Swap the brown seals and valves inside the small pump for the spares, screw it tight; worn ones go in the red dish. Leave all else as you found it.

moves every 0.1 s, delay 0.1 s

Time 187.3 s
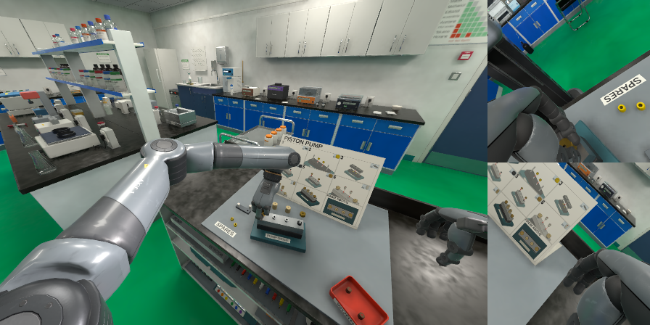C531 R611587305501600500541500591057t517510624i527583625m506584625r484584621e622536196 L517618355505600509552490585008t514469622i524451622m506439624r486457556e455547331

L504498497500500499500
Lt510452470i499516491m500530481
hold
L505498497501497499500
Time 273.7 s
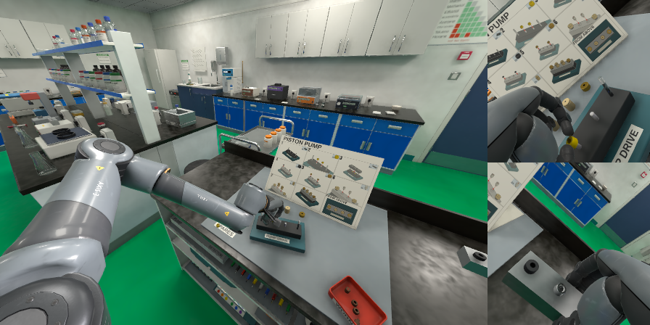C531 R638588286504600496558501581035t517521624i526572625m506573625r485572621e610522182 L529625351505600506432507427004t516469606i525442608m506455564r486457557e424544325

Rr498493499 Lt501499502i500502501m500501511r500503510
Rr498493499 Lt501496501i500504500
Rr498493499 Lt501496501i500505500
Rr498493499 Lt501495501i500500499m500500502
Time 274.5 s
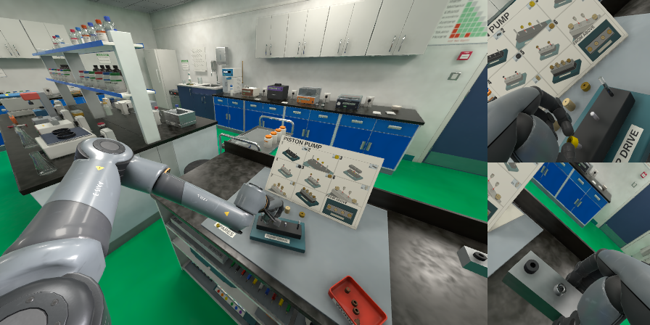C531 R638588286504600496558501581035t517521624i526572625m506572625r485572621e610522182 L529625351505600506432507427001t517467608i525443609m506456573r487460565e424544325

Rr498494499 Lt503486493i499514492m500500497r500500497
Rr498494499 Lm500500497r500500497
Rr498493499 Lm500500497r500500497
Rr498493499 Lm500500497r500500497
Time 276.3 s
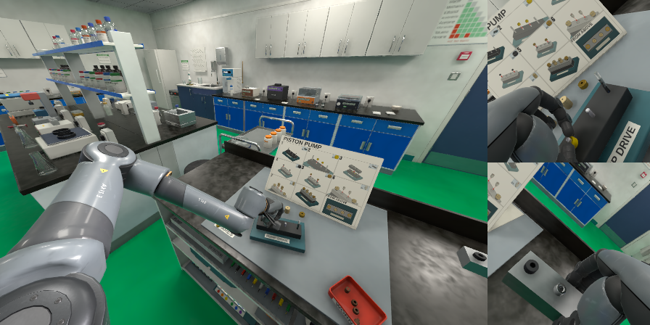C531 R638588286504600496558501581035t517521624i526572625m506573625r485572621e610523182 L529628352505600506432508427001t517467607i525444609m506455563r486457556e425547325

Rr498493499 L498509500
Rr498493499 L498509500
Rr498493499
Rr498493499
Rr498493498
Rr498493498 Lt502489496i499511494
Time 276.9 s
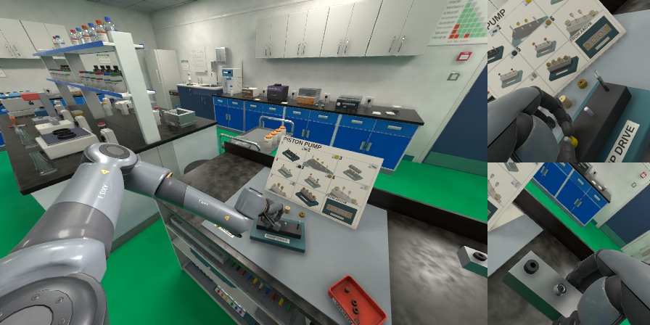C531 R638588286504600496558500581035t517521624i526572625m506572625r485572621e610523183 L530629352506600506432508427001t517467607i525444609m506455563r486457556e425548326

Rr498493499 L498506501t501496499i500504498
Rr498494499 L498504501t500501500i500499500
Rr498494499 L498502501
Rr498493499 L498499500t500503500i500498500
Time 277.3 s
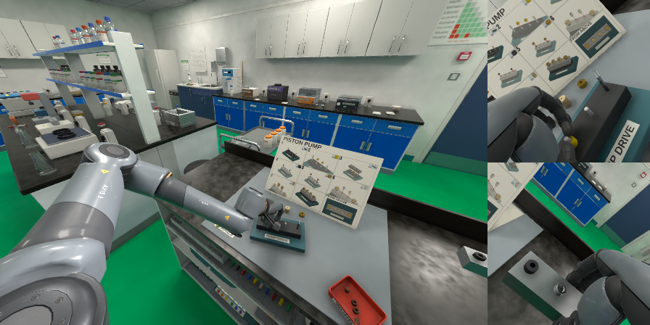C531 R638588286504600496558501581035t517521624i526572625m506572625r485572621e610523182 L529629352505600506432508427001t517467606i525443609m506455563r486457556e425547326

Rr498493499 L499498500t500503500i500497500
Rr498493499 Lt500506500i501494500m500500501r500501501
Rr498493499 Lt500503501i500494500m500501505r500501505
Rr498493499 Lm500502507r500503506
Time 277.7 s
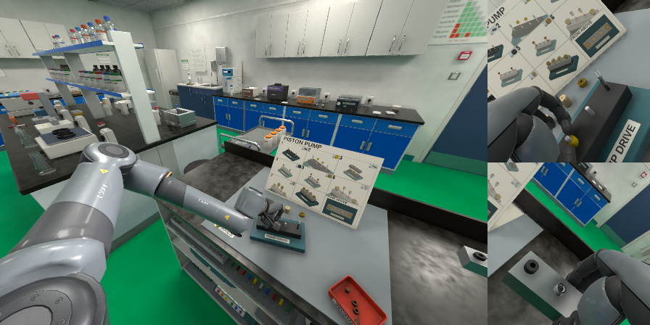C531 R638588286504600496558501581035t517521624i526572625m506572625r485572621e610522182 L529629351505600505432507427007t517471606i525439609m506455563r486457556e425547325

Rr498493499 L499499500m500501508r500502507
Rr498493499 L499492500m500500506r500501505
Rr498493498 L499483499t500501500i500499500m500499504r500500504
Rr498493498 L500473499
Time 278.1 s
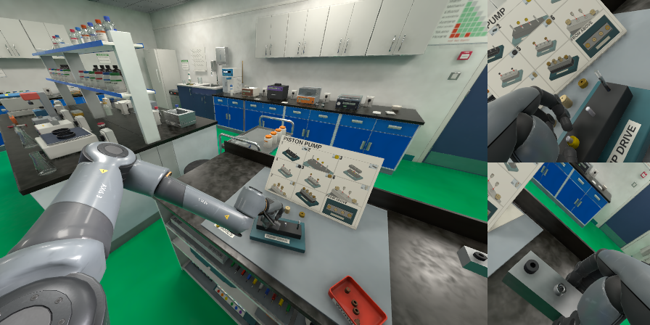C531 R638588286504600496558501581035t517521624i526572625m506572625r485572621e610522182 L529627351505600506432508427010t517472607i526435609m506457572r487460564e424546325

Rr498493499 L499468499m500500501e494479494
Rr498494499 L492473500m500500501
Rr498494499 L483481502
Rr498493499 L467490504
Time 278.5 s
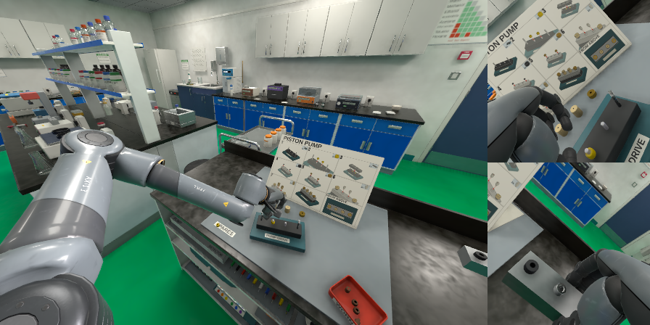C531 R638587286504600496558501581035t517521624i526572625m506573625r485572621e609522182 L528615352505600506432508427011t517473607i526434609m506456574r487460566e421538322

Rr498493499 L453497505
Rr498493499 L444504506
Rr498493499 L442510506
Rr498493499 L443515506
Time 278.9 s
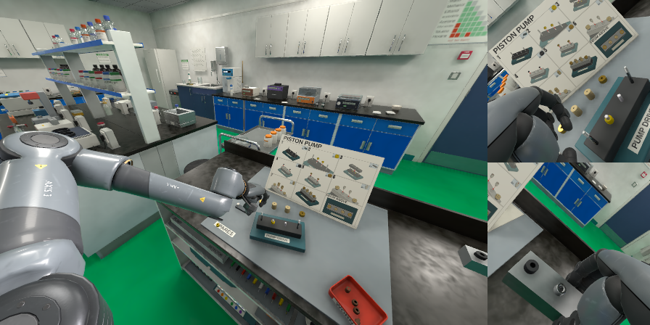C531 R638587286504600496558501581035t517521624i526572625m506572625r485572621e610522182 L510613354505600506432507427011t517473607i526434609m506456575r487460566e406536312

Rr498493499 L444520506
Rr498493499 L450525506
Rr498493498 L457529505
Rr498493498 L469529503
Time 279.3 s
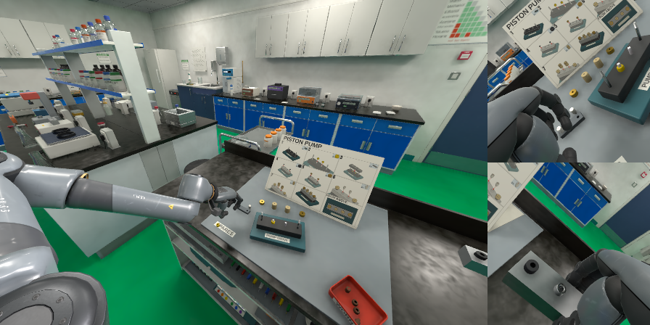C531 R638587286504600496558501581035t517521624i526572625m506572625r485572621e610522182 L487622358505600506432508427011t517473607i526434609m506456575r487460566e394537298

Rr498493499 L482525502
Rr498494499 L491519501
Rr498494499 L496513500
Rr498493499 L499507499
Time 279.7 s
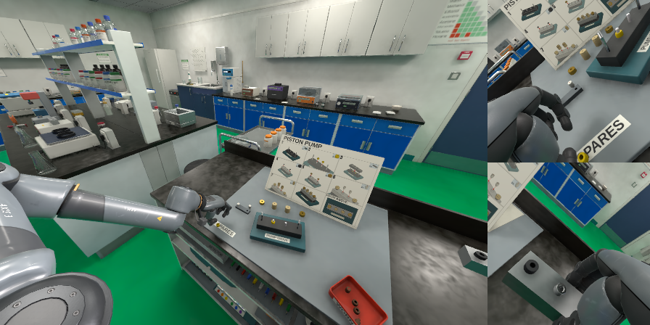C531 R638587286504600496558501581035t517521624i526572625m506573625r485572621e610522182 L478633359505600505432508427011t517473607i526434609m506456575r487460566e393539297

Rr498493499
Rr498493499
Rr498493499
Rr498493499
Rr498493499 L498501500
Rr498493499 L496503499500500501500
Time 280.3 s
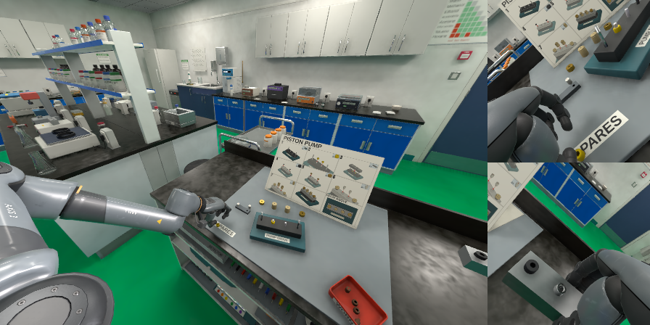C531 R638587286504600496558501581035t517521624i526572625m506572625r485572621e610522182 L477634359505600505432508427011t517473607i526434609m506456575r487460566e393540298

Rr498493498 L494505499
Rr498493498 L494507499
Rr498493499 L496508500
Rr498494499 L498510500
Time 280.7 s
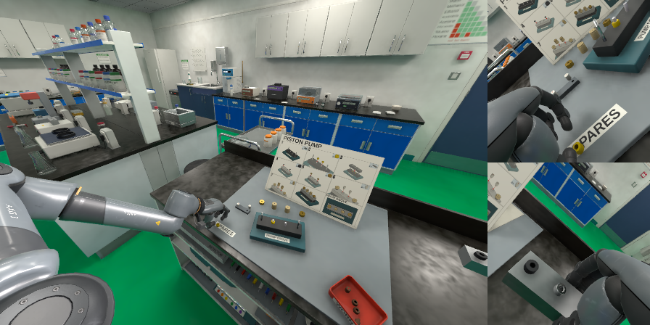C531 R638587286504600496558501581035t517521624i526572625m506572625r485572621e610522182 L476636359504600505432507427011t517473607i526434609m506456575r487460566e393540298

Rr498494499 L499509500
Rr498493499 L500508499499501500500t501498501i500503500
Rr498493499 L499506499t501495501i500505500
Rr498493499 L499504500500500500500t500496500i499505500
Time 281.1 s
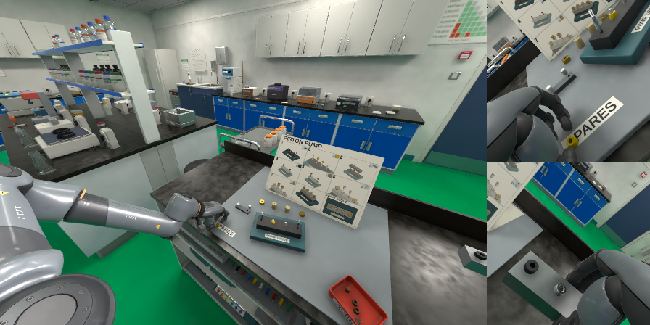C531 R638587286504600496558501581035t517521624i526572625m506573625r485572621e610522182 L475641359504600505431507428011t517473607i526435609m506456575r487460566e394542299

Rr498493499 Lt500497500i500505500
Rr498493499 Li500505500
Rr498493499 Lt500498500i500505500
Rr498493499 Lt500502500i500501500
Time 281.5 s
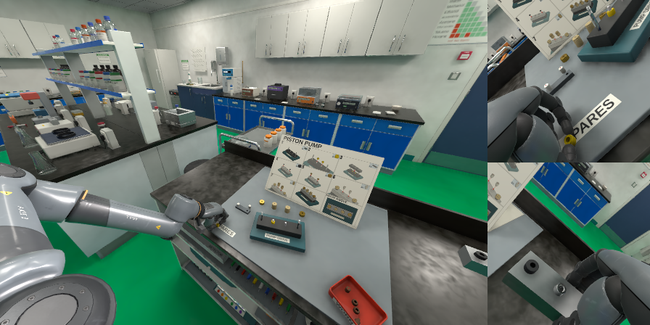C531 R638587286504600496558501581035t517521624i526572625m506572625r485572621e610522182 L475642359504600505431506428004t517469608i525441609m506456575r487460566e394543300

Rr498493498 Lt500498499i500503498m500500499
Rt507552473r498493498 Lt501495497i500506496m500500497r500500497
Rr498493499 Lt501492496i499508495
Rr498494499 L500493500m500500497r500500497
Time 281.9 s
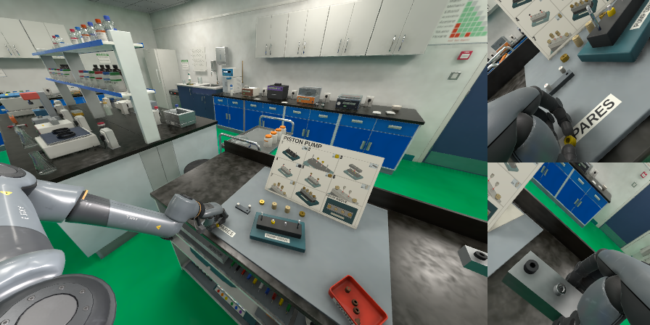C531 R638587286504600496558501581035t517521624i526572625m506572625r485572621e610522182 L475642359504600505431506428002t517468607i525444609m506456574r487460566e394543299

Rr498494499 L501483500t501491497i499508496m500500497r500500497
Rr498493499 L506469499501500499500m500500497r500500497
Rr498493499 L512458498m500500497r500500497
Rr498493499 L523456496i499509495m500500497r500500497e502484496
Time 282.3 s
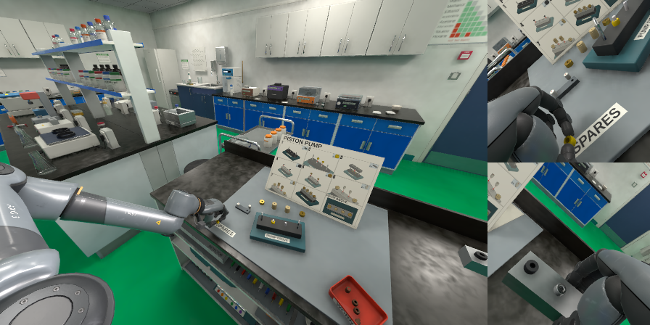C531 R638587286504600496558501581035t516521624i526572625m506573625r485573621e610522182 L477634359505600505431507428002t517468607i525444609m506456570r487460561e393540297

Rr498493499 L535459494499500500500e507489506
Rr498493499 L545465493m500500497r500499498e512493516
Rr498493499 L550474492
Rr498493498 L555480492
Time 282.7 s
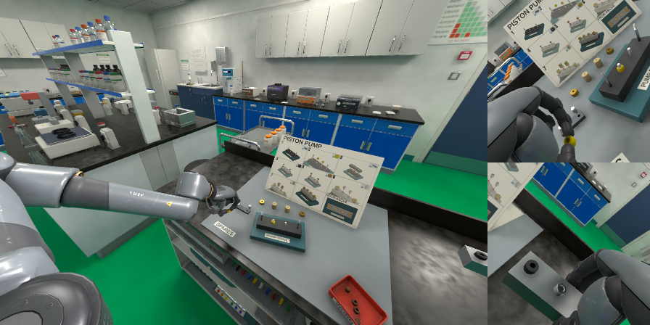C531 R638587286504600496558501581035t516521624i526572625m506573625r485573621e610522182 L490617356504600505431506428001t517468607i525444609m506456566r487459558e396535299

Rr498493498 L555487492m500499498r500499499
Rr498493499 L556493492
Rr498494499 L557498491e543500534
Rr498494499 L555503491
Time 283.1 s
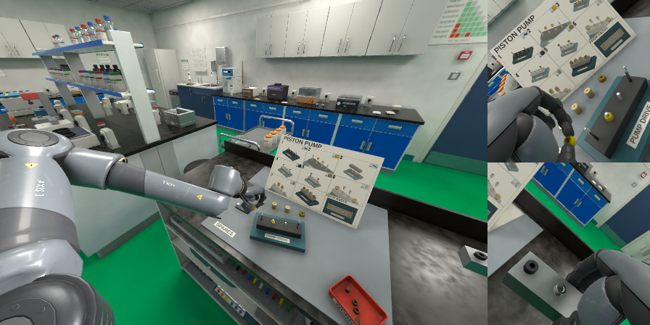C531 R638587286504600496558501581035t516521624i526572625m506573625r485573621e610522182 L514611352504600505431506428002t517468607i525444609m506455564r487458557e410535314

Rr498493499 L552506492
Rr498493499 L541510493
Rr498493499 L529513495
Rr498493499 L514517497
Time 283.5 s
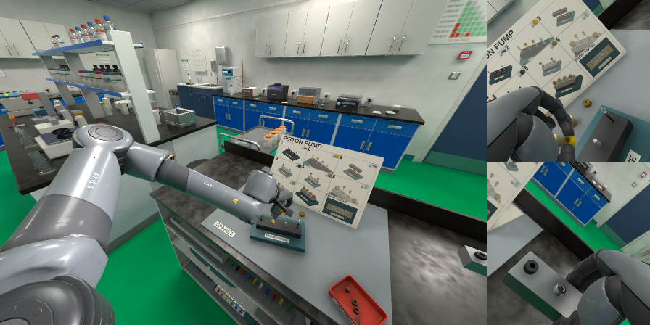C531 R638587286504600496559501581035t516521624i526572625m506573625r485573621e609522182 L536614348504600505431506428002t517468607i525444609m506455563r487458557e429538325

Rr498493499 L503519499e507511504
Rr498493499 L498517500e503508502
Rr498493499 L498513500
Rr498493498 L498507499
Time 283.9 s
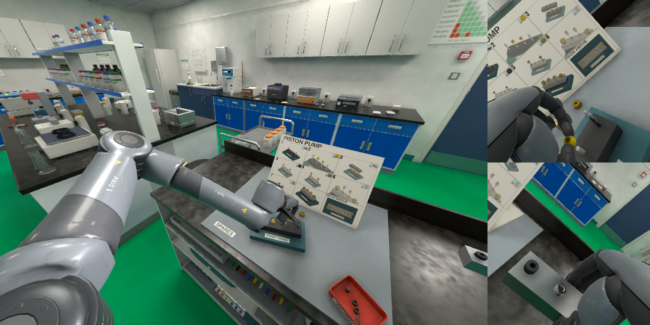C531 R638587286504600496558501581035t516521624i526572625m506573625r485573621e610522182 L540621348504600505431506428002t517468607i525444609m506455563r487458557e435542328

Rr498493498 L499502499
Rr498493499
Rr497494499
Rr498494499 L499499500t503490496i499510494r500499499
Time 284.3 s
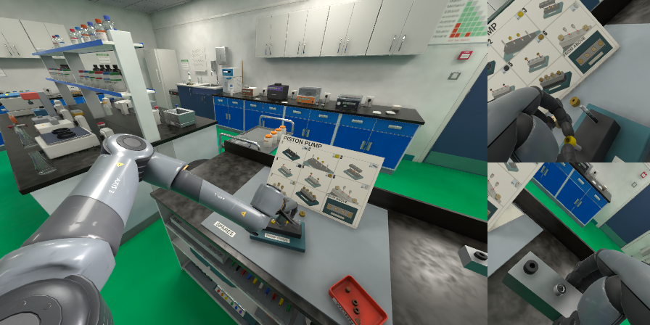C531 R638587286504600496558501581035t516521624i526572625m506573625r485573621e610522182 L540623348504600505431507428002t517468607i525444609m506455563r487458557e435544328

Rt508552473r498493499 L499500501t503489496
Rr498493499 L499501501
Rr498493499 L499502500i499511494
Rr498493499 L499502500t502489495
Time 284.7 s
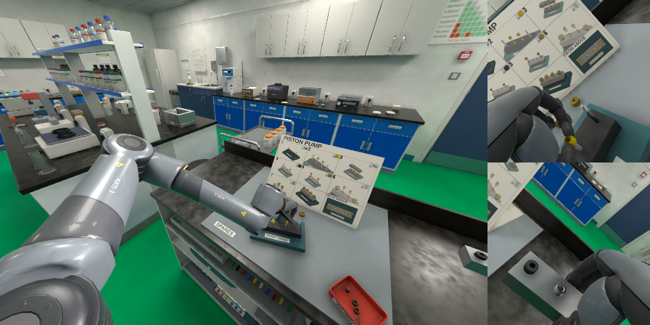C531 R638587286504600496558501581035t516521624i526572625m506573625r485573621e610522182 L540624348504600505431507428002t517468607i525444609m506455563r486457556e435544328

Rr498493499 L499503500i499511493
Rr498493499 L499503499
Rr498493499 L499503499
Rr498493499 L499504499
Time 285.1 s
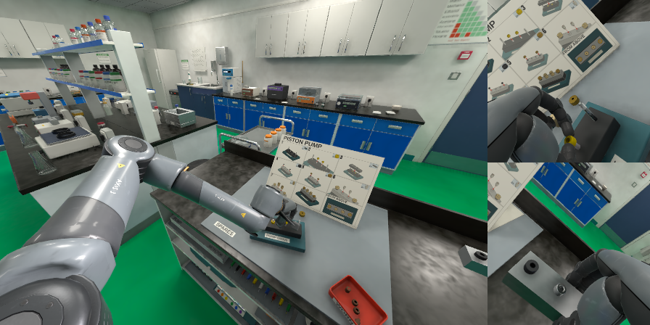C531 R638587286504600496558501581035t516521624i526572625m506573625r485573621e610522182 L540625348505600505431507428002t517468607i525444609m506455563r486457556e435545328

Rr498493498 L499505499
Rr498493498 L498505499
Rr498493499 L498505499
Rr498494499 L498506499
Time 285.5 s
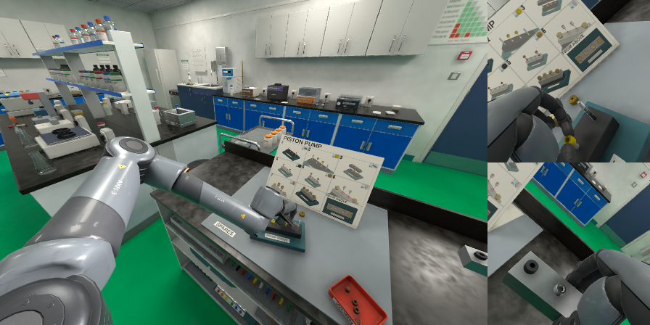C531 R638587286504600496558501581035t517521624i526572625m506572625r485572621e610522182 L540626348505600505431507428002t517467607i525444609m506455563r486457556e435545329

Rr498494499 L498506499
Rr498493499
Rr498493499
Rr498493499
Rr498493499 Lt502492497i499509495
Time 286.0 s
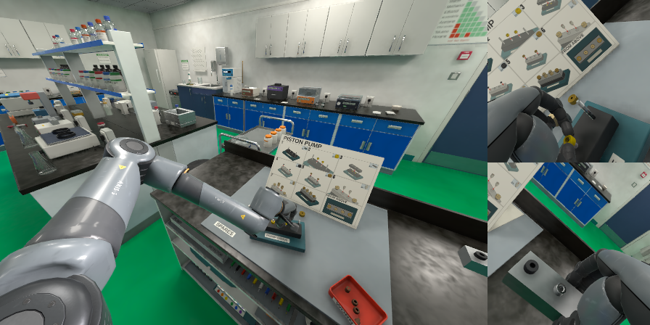C531 R638587286504600496558501581035t517521624i526572625m506573625r485573621e610522182 L540626348505600505431507428002t517467607i525444609m506455563r486457556e435546329

Rr498493499 L498501500t501497499i500504498
Rr498493499 L498498500t500501500i500499500
Rr498493499 L499496500
Rr498493498 L499495500t500502500i500498500
Rr498493498 Lt500502500
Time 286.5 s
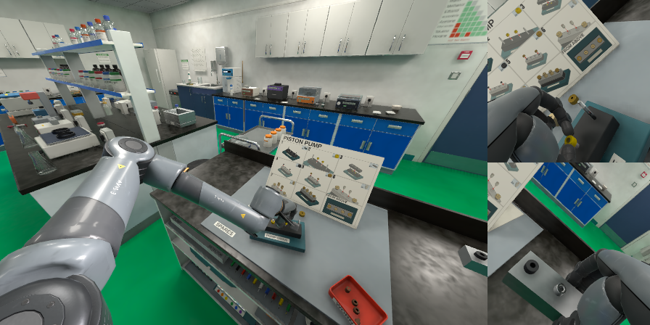C531 R638587286504600496558501581035t517521624i526572625m506573625r485573621e610522182 L540625348504600505431506428004t517469607i525442609m506455563r486457556e434545328

Rr498493499
Rr498494499 Lt501497501i500503500m500501512r500503511
Rr498494499 Lt500495501i499505500
Rr498493499 L499499500i499505500
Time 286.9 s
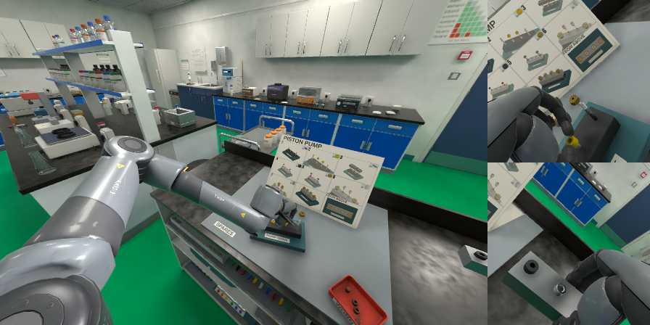C531 R638587286504600496558501581035t517521624i526572625m506573625r485573621e610522182 L540625348505600505431507428003t517469608i525443609m506456570r487459562e434545328

Rr498493499 Lt500499499i500502499m500500502r500500502
Rr498493499 Lt501497498i500504497m500500499r500500499
Rr498493499 Lt501495498i500505497m500500497r500500498
Rr498493499 Lr500500497
Rr498493499 Lt501494498i499506497m500500497
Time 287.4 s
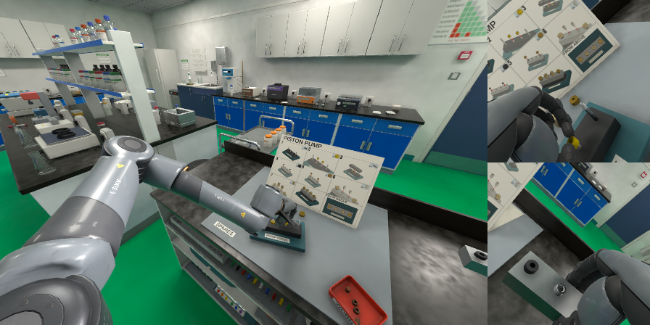C531 R638587286504600496558501581035t517521624i526572625m506573625r485573621e610522182 L540625348505600505431507428001t517467608i525444609m506456573r487460565e434545328

Rr498493499 Lr500499498
Rr498493498 Lt501493497i499507496m500500498r500499498
Rr498493498
Rr498493499 L499501499t501492497i499509495m500500498r500500498
Rr498494499 L499502499
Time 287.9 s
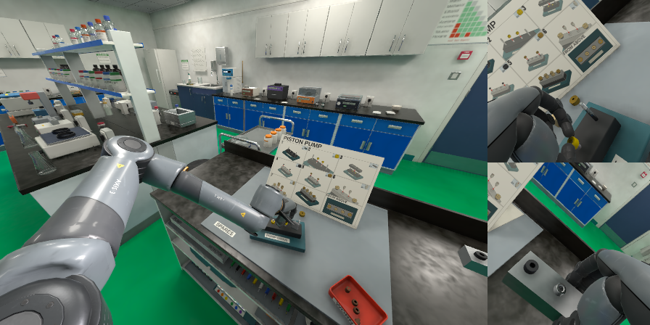C531 R638587286504600496558501581035t517521624i526572625m506572625r485572621e610522182 L540625348505600505431507428001t517467608i525444610m506456570r487459562e434545328

Rr498494499 L499504499t502491496i499510494m500500498r500500498
Rr498493499 L499506499
Rr498493499 L499509499t502489496i499511494m500500498r500499499
Rr498493499 L499510499
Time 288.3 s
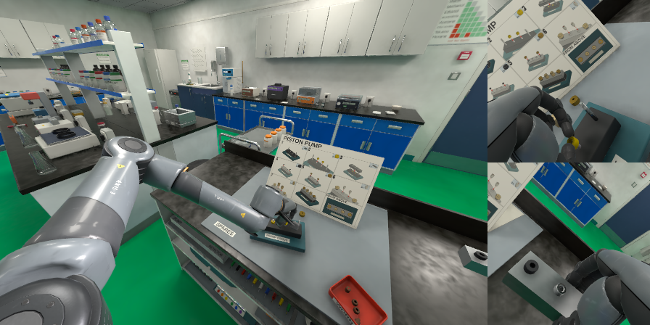C531 R638587286504600496558501581035t517521624i526572625m506573625r485573621e610522182 L540625348505600505431507428001t517467608i525444609m506456568r487459560e435545329

Rr498493499 L499510499t502488495i499512493r500499499
Rr498493499 L499510499
Rr498493499 L498510499t503487494i499513492m500500498r500500499
Rr498493498 L498509499e502502501
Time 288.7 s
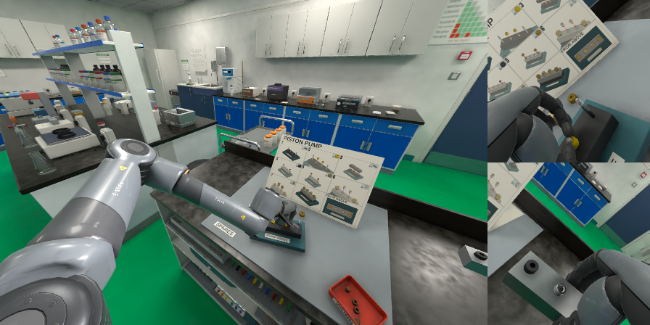C531 R638587286504600496558501581035t517521624i526572625m506573625r485573621e610522182 L540627348505600505431507428001t517467608i525444609m506456567r487458559e435547329

Rr498493498 L498509499t503486494m500499498r500500498
Rr498493499 Li499514491
Rr498494499
Rr498494499
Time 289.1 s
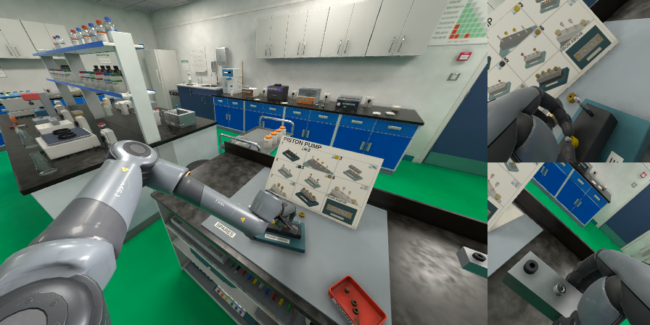C531 R638588286504600496558500581035t517521624i526572625m506572625r485572621e610523183 L540629349505600505431508428001t517467607i525444609m506455564r487458557e435548329

Rr498493499 Lt502488495i499512493
Rr498493499 L499506500t501495499i500505498
Rr498493499 L499504500t500501500i500499500
Rr498493499 L499502499
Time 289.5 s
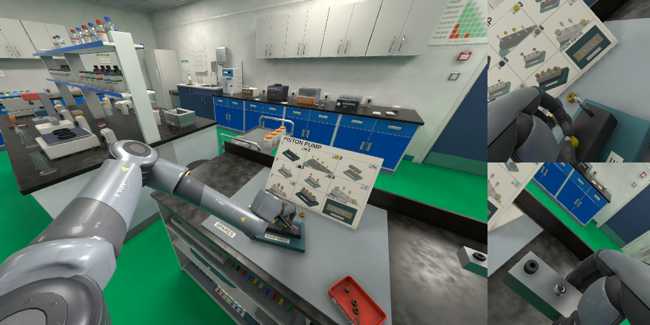C531 R638588286504600496558501581035t517521624i526572625m506573625r485573621e610523182 L540629349505600505431507428001t517467607i525444609m506455564r487458557e435548329

Rr498493499 L499499499t500502500i500498500
Rr498493499 L499498500t500503500i500497500
Rr498493498 L499498500t500506500i500494500m500500501r500500501
Rr498493498 Lt501504500i501493500m500501505r500501505
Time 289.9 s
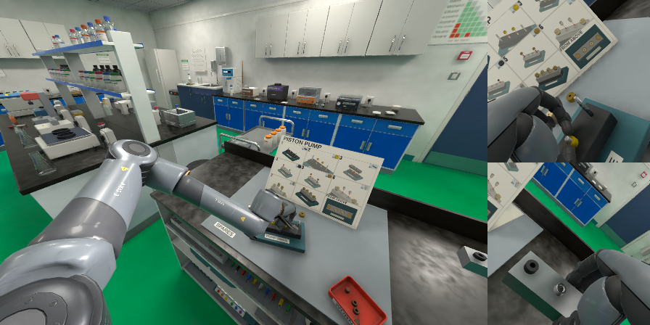C531 R638588286504600496558501581035t517521624i526572625m506573625r485573621e610522182 L540629348505600505431507428006t516470607i525441609m506455564r487458557e435547329

Rr498493499 Lt501501501m500502507r500501505
Rr498494499 L499498500i500498500m500501507r500501505
R494498503r498494499 L499491500m500500505r500501505
R488498507500499500500r498493499 L500481499m500499504r500501504
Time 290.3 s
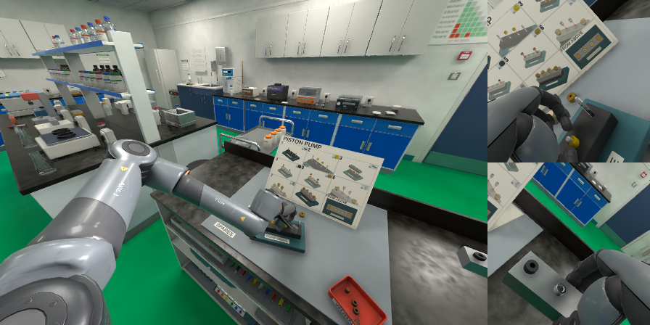C531 R638588286504600496559501581035t516521624i526572625m506573625r485573621e610522182 L540628348505600505431507428010t517472608i526435609m506457572r487459563e435547328

R480499511500498500500r498493499 L500469499500499499500
R475500514500497500500r498493499 L497460500m500500501r500500501e492475493
R468501519500497500500r498493499 L487457502500497500500r500500501e485472489
R463501523500497500500r498493499 L474460505499494501500e475476485
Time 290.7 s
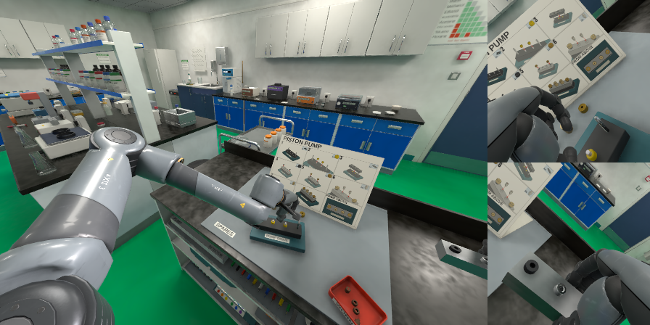C531 R629589292504600496556501583035t517521624i526572625m506573625r485573621e613525185 L539613348505600505432507427010t517472608i526435609m506456575r487460566e432539327

R458501525500496500500r498493499 L460467509498492501500e465481480
R458501526500496500500r498493498 L448476511498491501500e459487475
R457502526501496500500r498493498 L442483512499491501500e455491470
R458502525501497500500r498493499 L441488513499491501500
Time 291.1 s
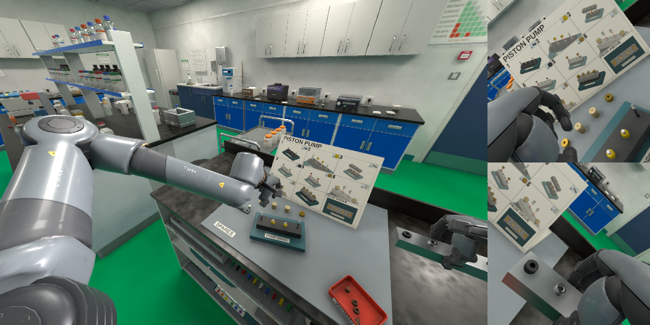C531 R612590303504600496551501586035t517521624i526572625m506572625r485572621e621538196 L520600353503600504442505419010t517472608i526435609m506456575r487460567e418531318

R459503525500497500500r498494499 L440492513498491501500
R459503525500496500500r498494499 L440496513498491501500
R459503525500496500500r498493499 L442500512499491501500
R459503525500497500500r498493499 L446503511499491501500
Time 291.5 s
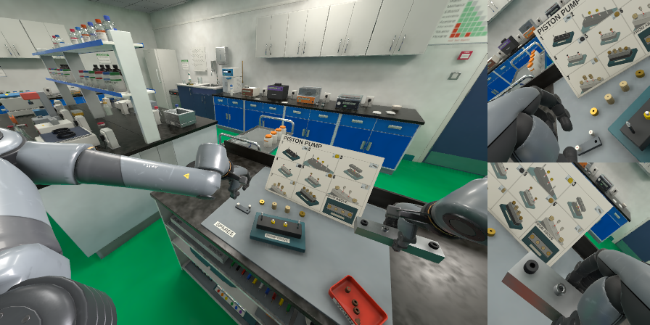C531 R594593315504600497547501588035t517521624i526572625m506573625r485573621e625550215 L495597359502600502453503412010t517472608i526435609m506456575r487460567e400530303

R459503525501497500500r498493499 L456504509498491501500
R459504525501496500500r498493499 L468506507498491501500
R460505525500496500500r498493499 L480507504499493501500
R460505525500497500500r498493499 L488508502500495501500
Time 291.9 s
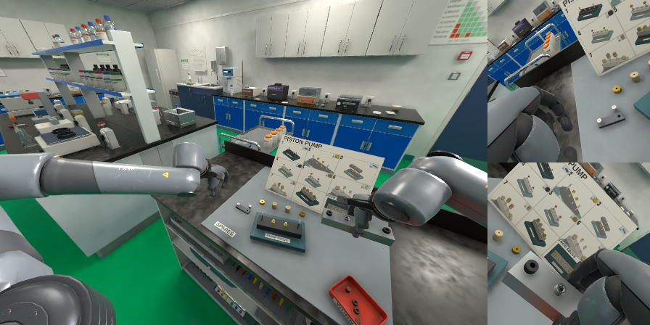C531 R576596326505600497542501591035t517521624i526572625m506573625r485572621e623557235 L478600363501600500466501406010t517472608i526435609m506456575r487460567e393532292

R460505524500497500500r498493498 L494505501
R459505524501496500500r498493498 L498501500500499500500
R459505524501496500500r498493499
R460506524501497500500r498494499
